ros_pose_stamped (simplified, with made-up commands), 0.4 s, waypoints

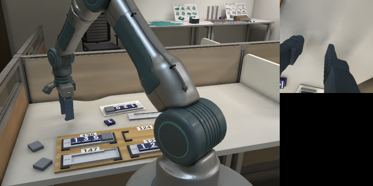R 625 197 57, 16 2 -99, 98 13 16, 44. Base. Camera -378 313 532, 84 -38 -38, -42 -91 0
pose: {position: {x: 0.6249, y: 0.1974, z: 0.0567}, orientation: {x: 0.657, y: 0.750, z: 0.060, w: 0.055}}
gripper: {position: 0.0439}
base: {forward: 0.0000, left: 0.0000, turn_left: 0.000}

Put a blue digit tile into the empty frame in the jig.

pose: {position: {x: 0.6247, y: 0.1979, z: 0.0566}, orientation: {x: 0.658, y: 0.749, z: 0.060, w: 0.055}}
base: {forward: -0.0115, left: -0.0322, turn_left: 0.000}
